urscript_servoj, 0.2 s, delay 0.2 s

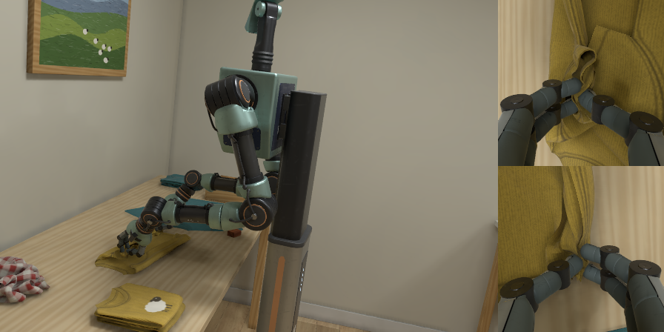R joints -18 -6 106 19 -60 -14, 425 -131 28, 48 34 -81, 86 -1 50, 0, tips 0 -7 144, 12 8 146, -12 8 146. L joints -26 -7 110 22 -52 -21, 393 127 32, 55 -35 -76, -81 1 -59, 0, tips 0 6 143, 12 -8 145, -12 -9 146. Torso joints 825. Base. Camera -328 1425 646, 25 -95 -19, -95 -28 12
servoj([-0.3177, -0.1039, 1.8437, 0.3235, -1.0418, -0.2394]) # right
rq_move(255) # right
set_thumb([0.000, -0.007, 0.144]) # right
set_index([0.012, 0.008, 0.146]) # right
set_middle([-0.012, 0.008, 0.146]) # right
servoj([-0.4620, -0.1220, 1.9186, 0.3818, -0.9060, -0.3684]) # left
rq_move(255) # left
set_thumb([0.000, 0.006, 0.143]) # left
set_index([0.012, -0.008, 0.145]) # left
set_middle([-0.012, -0.009, 0.146]) # left
set_torso([0.825])
set_base([0.000, 0.000, 0.0000])

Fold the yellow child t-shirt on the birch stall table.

servoj([-0.2943, -0.1083, 1.8481, 0.3034, -1.0928, -0.2158]) # right
rq_move(228) # right
set_thumb([0.000, -0.016, 0.146]) # right
set_index([0.012, 0.015, 0.147]) # right
set_middle([-0.012, 0.016, 0.147]) # right
servoj([-0.4362, -0.1259, 1.9294, 0.3485, -0.9701, -0.3302]) # left
rq_move(220) # left
set_thumb([0.000, 0.019, 0.146]) # left
set_index([0.012, -0.017, 0.147]) # left
set_middle([-0.012, -0.016, 0.147]) # left
